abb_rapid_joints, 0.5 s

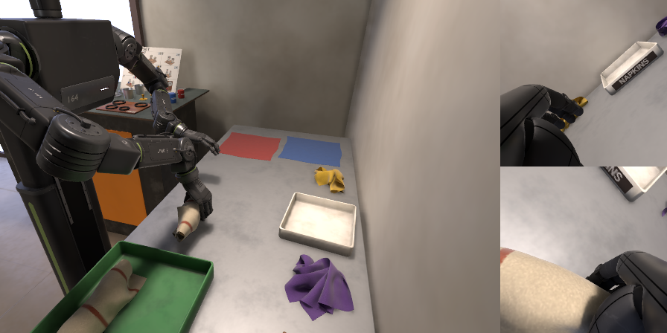R joints 69 20 -108 97 46 -69 92, 427 -13 854, -33 -1 -94, 94 0 -33, 44, tips 14 9 104, 17 65 105, 4 67 105, -11 68 103, -23 78 91. L joints -22 59 -36 133 -42 -53 88, 358 227 912, 46 -1 -89, -89 2 -46, 81, tips 13 11 103, 18 -89 104, 4 -90 105, -11 -90 102, -24 -88 86. Torso joints 828. Base. Camera 755 -643 1383, -22 85 -48, 97 26 3
T_ROB_R: MoveAbsJ [68.6,20.1,-108.3,97.4,45.8,-68.5,92.0], vmax, fine, tool0;
T_ROB_R: g_MoveTo 44.0;
T_ROB_R: Set_thumb [14.0,9.2,104.5];
T_ROB_R: Set_index [17.4,64.9,105.3];
T_ROB_R: Set_middle [3.5,66.7,105.4];
T_ROB_R: Set_ring [-10.6,68.1,102.6];
T_ROB_R: Set_little [-23.2,77.6,90.8];
T_ROB_L: MoveAbsJ [-22.0,59.5,-36.5,133.4,-42.4,-53.2,88.2], vmax, fine, tool0;
T_ROB_L: g_MoveTo 80.6;
T_ROB_L: Set_thumb [12.9,10.9,103.1];
T_ROB_L: Set_index [17.6,-89.0,103.9];
T_ROB_L: Set_middle [3.7,-89.7,105.1];
T_ROB_L: Set_ring [-10.8,-90.5,102.0];
T_ROB_L: Set_little [-23.9,-88.0,85.6];
Set_torso [828.3];
Set_base [0.0,0.0,0.0];

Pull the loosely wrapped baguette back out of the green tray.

T_ROB_R: MoveAbsJ [65.3,18.5,-108.8,93.0,44.0,-66.1,91.8], vmax, fine, tool0;
T_ROB_R: g_MoveTo 29.6;
T_ROB_R: Set_thumb [13.5,24.9,102.6];
T_ROB_R: Set_index [17.2,59.7,104.6];
T_ROB_R: Set_middle [3.6,63.8,104.9];
T_ROB_R: Set_ring [-10.4,66.1,101.9];
T_ROB_R: Set_little [-23.5,77.0,91.2];
T_ROB_L: MoveAbsJ [-23.2,58.2,-36.3,133.1,-45.0,-54.3,89.4], vmax, fine, tool0;
T_ROB_L: Set_thumb [13.0,11.0,102.9];
T_ROB_L: Set_index [17.5,-89.8,104.0];
T_ROB_L: Set_middle [3.7,-89.5,105.1];
T_ROB_L: Set_ring [-10.8,-90.3,102.0];
T_ROB_L: Set_little [-23.9,-88.3,86.0];
Set_base [0.0,-0.1,0.0];
